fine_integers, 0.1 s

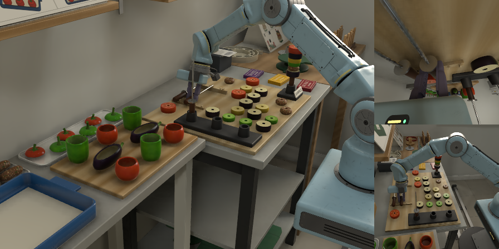R 664 -141 35, 0 34 -94, -100 3 1, 17. Camera -20 1098 636, 45 -78 -45, -86 -51 2
66415,-14116,3505,-20005,20635,3588,1658

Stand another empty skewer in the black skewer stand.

65760,-13686,6618,-19277,21214,3785,0
